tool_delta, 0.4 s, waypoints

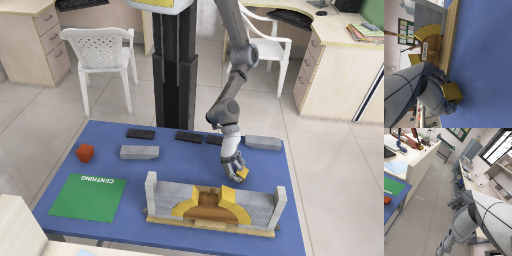R -647 304 986, 0 100 0, -39 0 -92, 104, tips 9 -10 133, 25 112 135, 7 113 135, -11 113 131. L 207 774 645, 57 77 -30, 46 0 89, 42, tips 14 -21 134, 26 -79 135, 7 -80 135, -11 -43 68. Base. Camera 799, 3 66 75, 100 -4 0

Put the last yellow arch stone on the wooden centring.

R500500500500500500500 L495500495500500500485t502476495i499512498m500512497r500499495 B500500500
